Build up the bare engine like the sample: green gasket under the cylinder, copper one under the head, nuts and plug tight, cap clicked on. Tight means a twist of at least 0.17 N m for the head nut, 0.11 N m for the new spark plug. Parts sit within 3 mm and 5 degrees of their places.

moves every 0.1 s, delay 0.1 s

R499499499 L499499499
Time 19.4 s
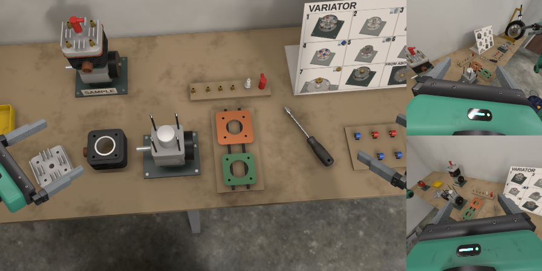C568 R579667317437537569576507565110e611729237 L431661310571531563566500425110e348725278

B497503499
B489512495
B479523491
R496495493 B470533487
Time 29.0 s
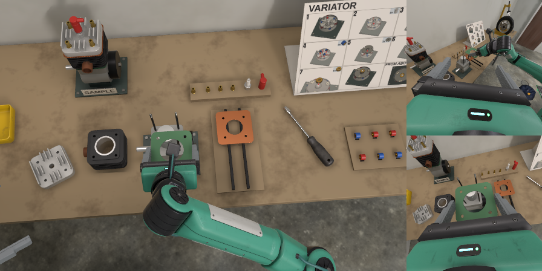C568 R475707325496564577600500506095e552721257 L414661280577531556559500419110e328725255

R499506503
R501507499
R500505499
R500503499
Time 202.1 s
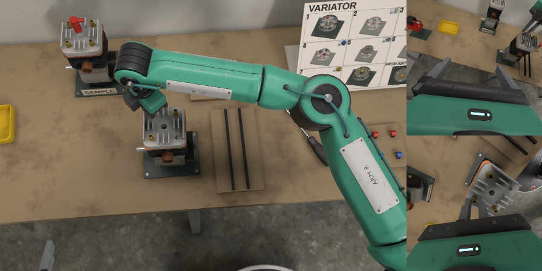C568 R461714351501600500576499435017e552665332 L407685266485564575598500519110e399721167

R502499500501440501500e498503500
R502499499500439500500
R501499499500439500500
R501500499500439500500
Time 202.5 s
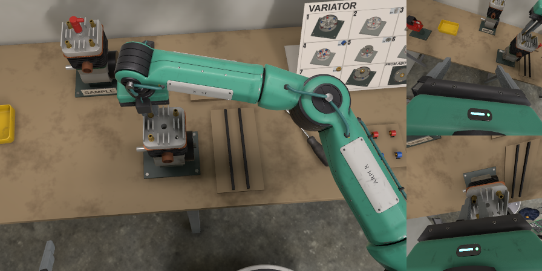C568 R461714351501600500599499517017e553666333 L407685266485564575598500519110e399721167

R502500500500439501500
R502499500500439501500
R502499500500439501500
R502499499500439500500
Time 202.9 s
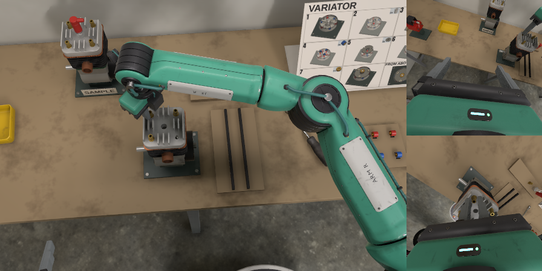C568 R461715351500600500551500586017e553668333 L407685266485564575598500519110e399721167

R502499499500439500500
R501499500500439501500
R501499500500439501500
R502499500500439500500
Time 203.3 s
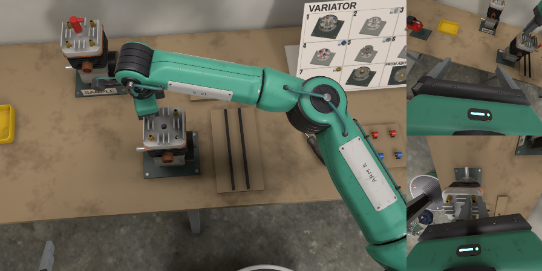C568 R461715351500600500467500594017e552670334 L407685266485564575598500519110e399721167

R502499499500439500500
R502499499500439500500
R502499500500440501500
R502499500500439501500
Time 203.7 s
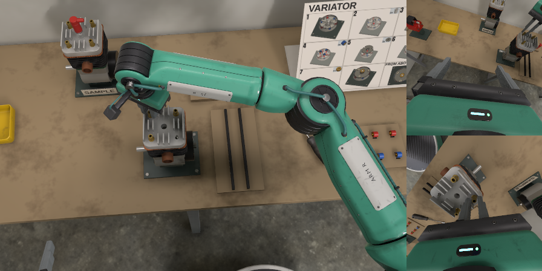C568 R461714351500600500406500535017e552672334 L407685266485564575598500519110e399721167

R502499500500439500500
R501499499500439500500
R501499499500439500500
R502499500500443500483
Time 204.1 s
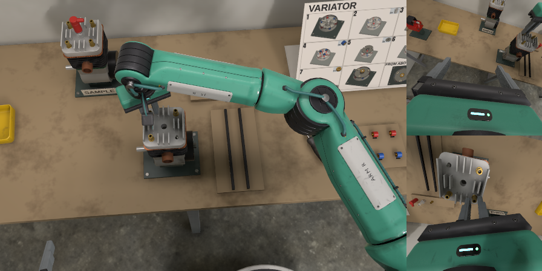C568 R461715351500600500413500451017e552673334 L407685266485564575598500519110e399721167

R502499500500464500500
R502499500500490500500
R502499500500521500500e498497498
R502499500500544500500
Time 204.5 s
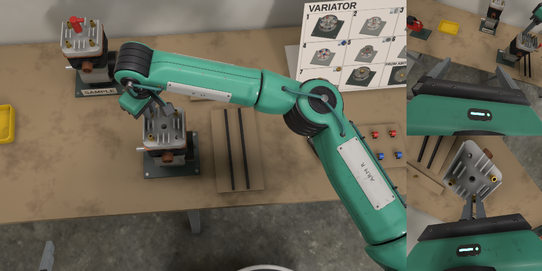C568 R461714351501600500438500422009e552674334 L407685266485564575598500519110e399721167

R502499500500555500500
R502499500500558500500
R502499500500557500500
R502499500500557500500
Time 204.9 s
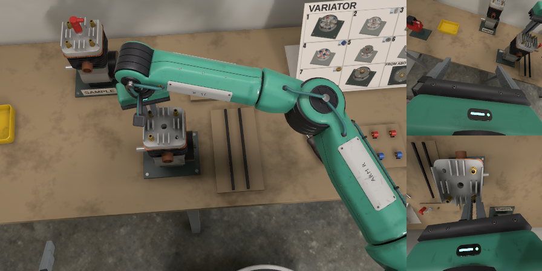C568 R461715351500600500401500488009e552672334 L407685266485564575598500519110e399721167

R502499500500558499500
R502499500500558499500
R502499500500558500500
R501499500501558500500
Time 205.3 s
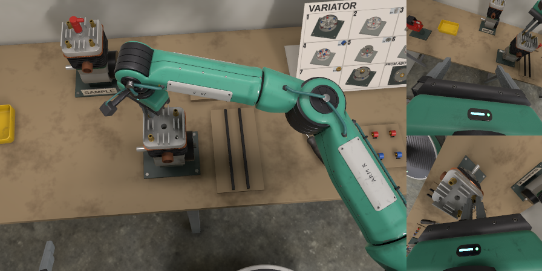C568 R461715351500600499424501565009e552671334 L407685266485564575598500519110e399721167

R501499500500558500500
R501499500500558500500
R501499500500558500500
R501499500500557500500
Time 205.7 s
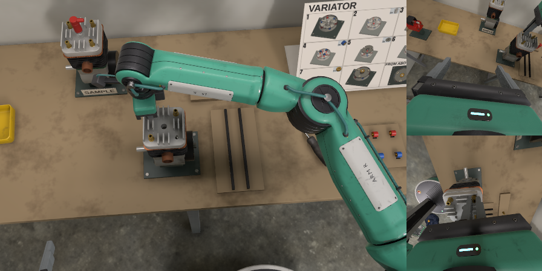C568 R461715351500600500496500600009e553670334 L407685266485564575598500519110e399721167

R501499500500558500500
R501499500500558500500e497493497
R501499500500558499500
R501499500500557499500
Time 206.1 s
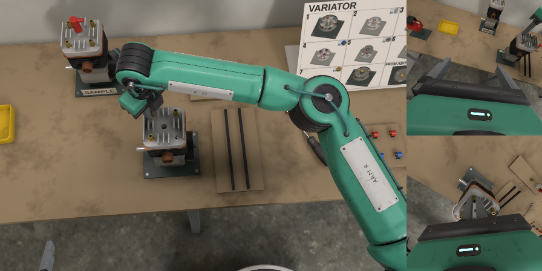C568 R461715351500600500571500570009e553668333 L407685266485564575598500519110e399721167

R501499501501558500500
R501499501501558500500
R502499501501558500500
R502499501500558500500
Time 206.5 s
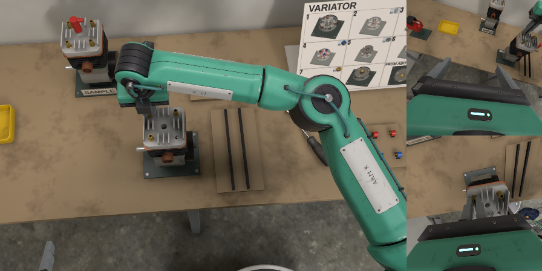C568 R461715351500600500600500495009e553666333 L407685266485564575598500519110e399721167

R502499500500558500500
R502499500500554500500
R502499500500535500500
R502499500500514500500
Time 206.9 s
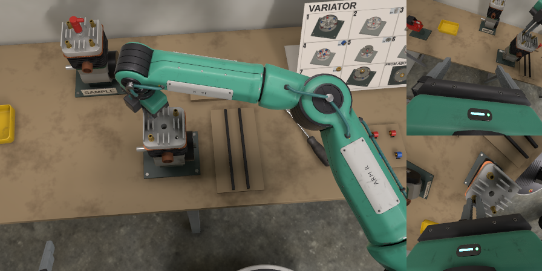C568 R461715351500600500568500426009e553665332 L407685266485564575598500519110e399721167

hold
hold
R502499500500505499500
R502499500500509499500
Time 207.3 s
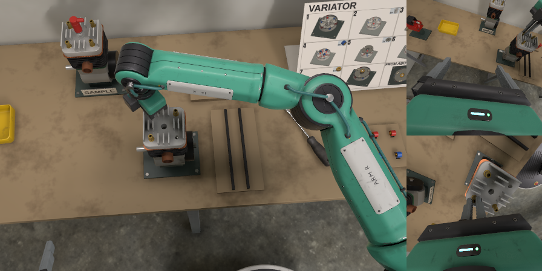C568 R461715351500600500563500423009e553664332 L407685266485564575598500519110e399721167

R502499500500511500500
R502499500500512500500
R502499500500512500500
R502499500500512500500
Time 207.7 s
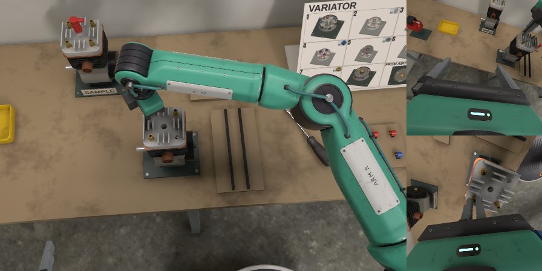C568 R461715351500600500550500413009e553664332 L407685266485564575598500519110e399721167

R502499500500512500500
R502499500500511500500
R502499500500507500500
hold
